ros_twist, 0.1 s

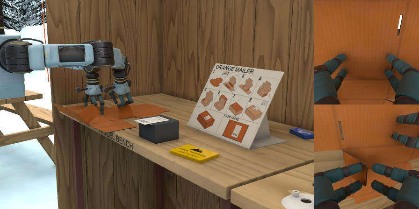R 582 -2 916, 19 30 -93, -5 95 30, 15, tips 18 -15 110, 19 16 109, -19 16 109, -19 -16 109. L 507 140 876, 0 1 -100, 1 100 1, 81, tips 18 48 131, 19 -49 131, -19 -51 131, -19 48 131. Base. Camera -296 -1544 1289, 56 80 -20, 82 -58 0

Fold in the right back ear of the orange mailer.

right_twist: {linear: {x: 0.001, y: 0.080, z: -0.104}, angular: {x: -0.63, y: 0.02, z: -0.14}}
right_gripper: {position: 0.021}
right_thumb: {thumb_x: 0.000, thumb_y: -0.010, thumb_z: 0.000}
right_index: {index_x: 0.000, index_y: 0.000, index_z: 0.000}
right_middle: {middle_x: 0.000, middle_y: 0.000, middle_z: 0.000}
right_ring: {ring_x: 0.000, ring_y: 0.000, ring_z: 0.000}
left_twist: {linear: {x: 0.000, y: 0.000, z: 0.000}, angular: {x: 0.00, y: 0.00, z: 0.00}}
left_gripper: {position: 0.067}
left_thumb: {thumb_x: 0.000, thumb_y: 0.000, thumb_z: 0.000}
left_index: {index_x: 0.000, index_y: 0.000, index_z: 0.000}
left_middle: {middle_x: 0.000, middle_y: 0.000, middle_z: 0.000}
left_ring: {ring_x: 0.000, ring_y: 0.000, ring_z: 0.000}
cmd_vel: {linear: {x: 0.000, y: 0.000}, angular: {z: 0.00}}
